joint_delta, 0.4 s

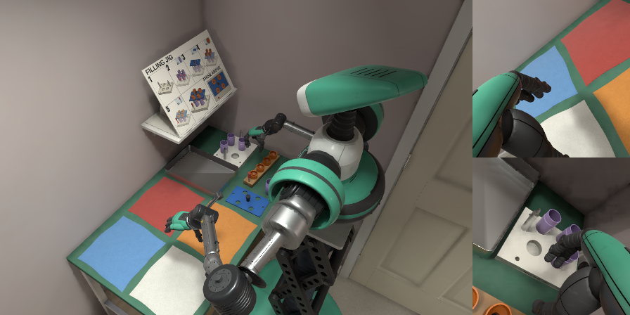R joints -11 24 4 112 18 -63 11, 420 -312 134, 0 1 -100, 100 -8 0, 52, tips 15 13 124, 24 80 126, 7 81 125, -10 40 66, -21 39 60. L joints 29 82 -61 129 29 -51 67, 378 277 204, 0 -1 -100, -100 0 0, 96, tips 15 12 123, 21 -106 124, 4 -106 125, -13 -107 122, -28 -104 102. Torso joints 441. Base. Camera -124 797 1273, 36 -62 -70, -86 -51 1

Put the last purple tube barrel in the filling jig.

R387460480616419496544501t500500500i500500500m500500500r500500499l500500500 B500500500
